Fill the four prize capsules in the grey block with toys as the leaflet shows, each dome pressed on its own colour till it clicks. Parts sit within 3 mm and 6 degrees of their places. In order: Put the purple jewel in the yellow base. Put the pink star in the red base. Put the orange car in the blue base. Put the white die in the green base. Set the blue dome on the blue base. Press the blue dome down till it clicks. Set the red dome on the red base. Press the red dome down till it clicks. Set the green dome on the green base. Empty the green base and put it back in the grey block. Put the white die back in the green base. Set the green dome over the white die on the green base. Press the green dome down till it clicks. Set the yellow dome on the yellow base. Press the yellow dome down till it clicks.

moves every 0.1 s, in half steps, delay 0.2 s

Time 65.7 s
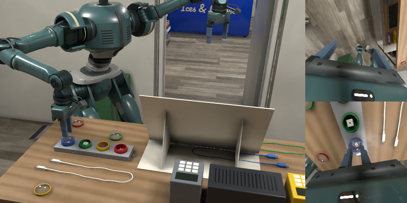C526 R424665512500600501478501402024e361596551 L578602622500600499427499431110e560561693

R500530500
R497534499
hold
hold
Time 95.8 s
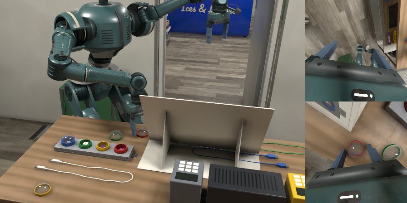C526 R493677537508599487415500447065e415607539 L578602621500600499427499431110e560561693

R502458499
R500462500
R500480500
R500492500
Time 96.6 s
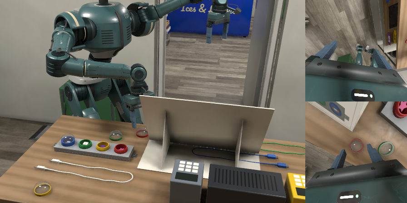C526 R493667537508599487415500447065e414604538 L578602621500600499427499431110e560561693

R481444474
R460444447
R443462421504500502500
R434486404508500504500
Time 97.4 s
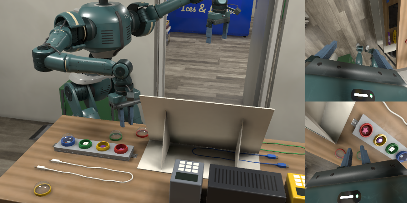C526 R478656512504600494415500447025e403598537 L578602621500600499427499431110e560561693

R492538467
R497532485
R499518498
hold
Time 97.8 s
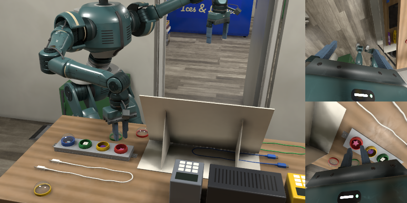C526 R475662501500600501415501447025e409601537 L578602621500600499427500431110e560561693

R500500500
hold
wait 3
R501512502500500500475
R503526501
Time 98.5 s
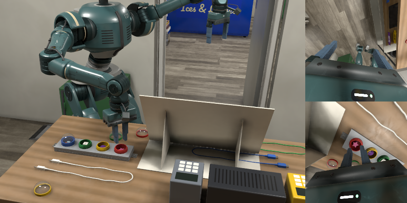C526 R475663501500600500415500447025e409602538 L578602621500600499427499431110e560561693

R502530499
R500526500
R500522500
R500522500
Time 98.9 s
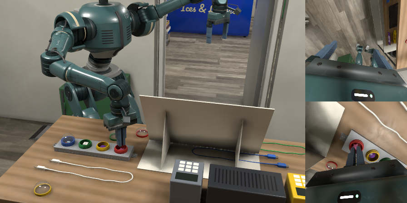C526 R475668501500600500415500447000e410603538 L578602621500600499427499431110e560561693

R500522500
R500518500
R500510500
hold
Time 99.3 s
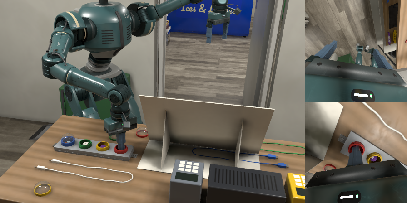C526 R475673501500600500415500447000e410605538 L578602621500600499427499431110e560561693

R498502501501498502500
R496502501
hold
R496500501500500500500
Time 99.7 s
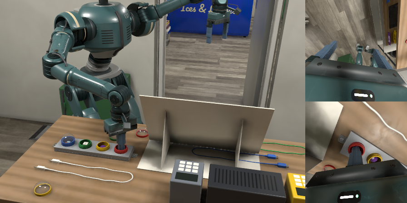C526 R475673501500600500416500446000e411606538 L578602622500600499427499431110e560561693

R497488499
R500474500
R503460501
R501456502
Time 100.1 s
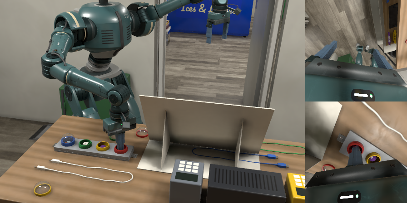C526 R474672501500600500416500446000e410605538 L578602621500600499427499431110e560561693

R500462500
R499472498
R500486500
hold
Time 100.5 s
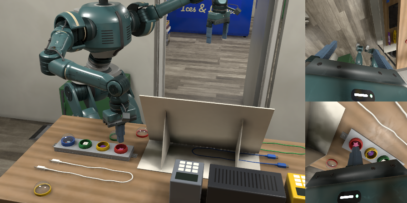C526 R475664501500600500416500446000e409602538 L578602622500600499427499431110e560561693

hold
hold
hold
R501484504500500500540
R504466517499500498540
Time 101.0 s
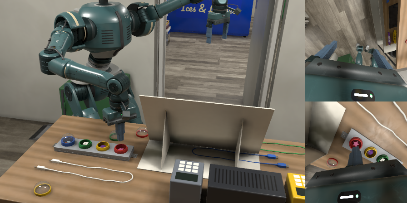C526 R475662501500600500416500446000e409601537 L578602621500600499427499431110e560561693

R513464549495500496540e474478498
R524474583492500496540
R540486600491502494540
R555496605488502493536
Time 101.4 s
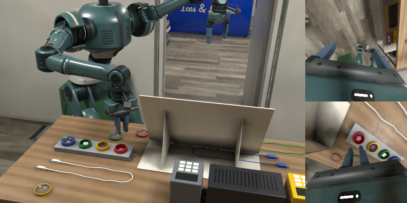C526 R476657508502600498416500446024e406599537 L578602622500600499427499431110e560561693

R564508599488502493500
R563518588491500494500
R547536560495500496500
R529552536
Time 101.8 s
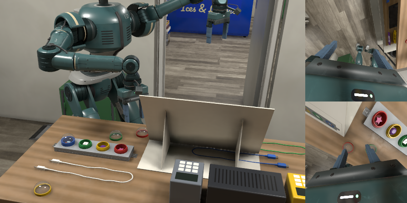C526 R488656530506599489415500447060e408598537 L578602622500600499427499431110e560561693

R513550516499500498500
R504536507
R501518502
hold
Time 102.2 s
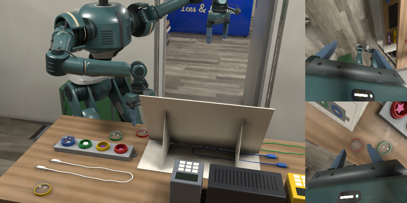C526 R493666537508599487415500447064e414603538 L578602621500600499427500431110e560561693

hold
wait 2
R500514500
R500530500
R500540500
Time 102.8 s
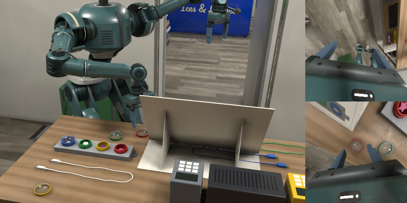C526 R494667537508599487415500447064e414604538 L578602621500600499427499431110e560561693

R500538500
R500530500
R500520500
R500510500
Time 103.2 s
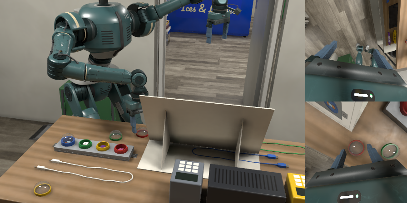C526 R494674537508599487415500447064e415607539 L578602621500600499427499431110e560561693

hold
hold
R500500500500500500497
hold
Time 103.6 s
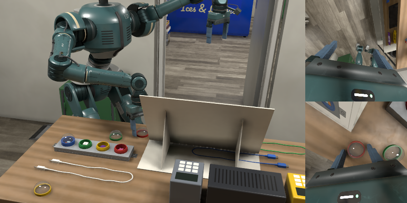C526 R494677537508599487415500447064e415608539 L578602621500600499427499431110e560561693

R500500500500500500497
hold
R500500500500500500497
hold
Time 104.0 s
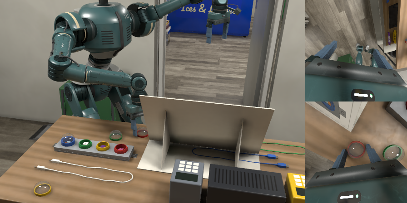C526 R494677537508599487415500447059e415608539 L578602621500600499427499431110e560561693

R500500500500500500497
hold
R500500500500500500497
hold
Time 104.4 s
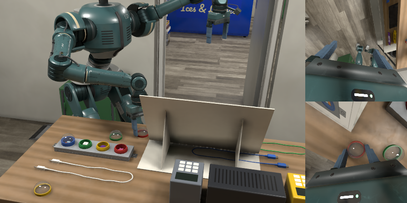C526 R494677537508599487415500447053e415608539 L578602621500600499427499431110e560561693

R500500500500500500497
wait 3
R500482500
R499460498
R496430491e491464494
